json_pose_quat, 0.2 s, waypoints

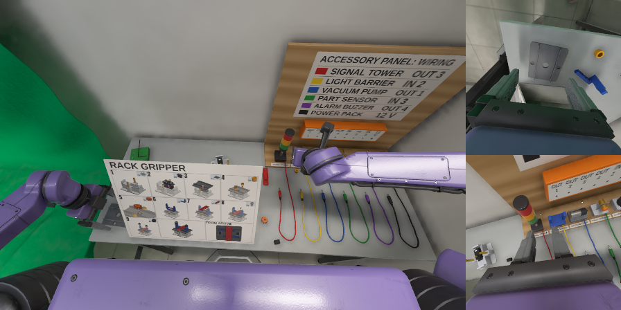R 459 -214 1023, 66 -8 -74, -12 -99 -1, 34. L 285 412 904, -2 -21 -98, 100 -10 0, 94. Base. Head 1 58. Camera 119 1 1537, 54 1 -84, 3 -100 0
{"right": {"position": [0.459, -0.214, 1.023], "rotation": [0.018, 0.932, -0.057, 0.357], "gripper": 0.034}, "left": {"position": [0.285, 0.412, 0.904], "rotation": [0.071, 0.736, 0.669, -0.079], "gripper": 0.094}, "base": [0.000, 0.000, 0.000], "head": [0.026, 1.004]}

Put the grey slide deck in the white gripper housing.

{"right": {"position": [0.454, -0.241, 0.960], "rotation": [0.030, 0.916, -0.071, 0.394]}, "left": {"position": [0.285, 0.413, 0.903]}}
